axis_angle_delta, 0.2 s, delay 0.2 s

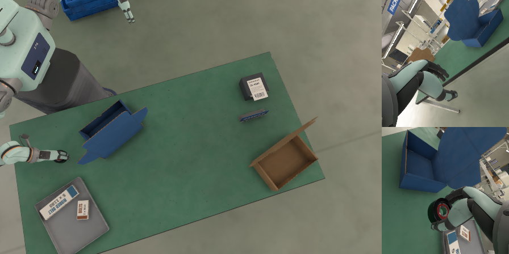R 337 -395 138, 0 -1 -100, 97 23 0, 53, tips 12 5 105, 18 70 106, 3 70 105. L 446 321 242, 12 -12 -98, -69 70 -17, 36, tips 12 -14 105, 18 -64 105, 4 -63 105. Base. Camera 951 -371 1259, -6 24 -97, 96 27 0

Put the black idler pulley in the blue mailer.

right position: 4.6 9.0 -0.1; rotation: 0.06 0.03 1.00 8.5; gripper: 3.8; thumb: 0.1 1.8 -0.2; index: -0.1 -1.2 -0.1; middle: 0.0 -0.6 -0.1
left position: 0.0 0.0 0.0; rotation: -0.89 -0.38 -0.25 0.1; thumb: 0.0 0.0 0.0; index: 0.0 0.0 0.0; middle: 0.0 -0.1 0.0
base: 0.0 0.0 0.0
